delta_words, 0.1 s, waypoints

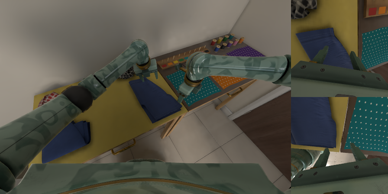R 196 464 298, 5 100 4, 68 -6 73, 67. L 24 471 423, 25 96 16, 97 -25 4, 70. Base. Head 0 58. Camera 1305, 0 85 53, 100 0 0

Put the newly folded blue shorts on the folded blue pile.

R left 22 down 4 away 18 tipnear 1 ccw 22 tipleft 3 close 2 L left 15 down 1 near 45 tipaway 3 cw 21 tipleft 5 close 3 B500500500 E499500
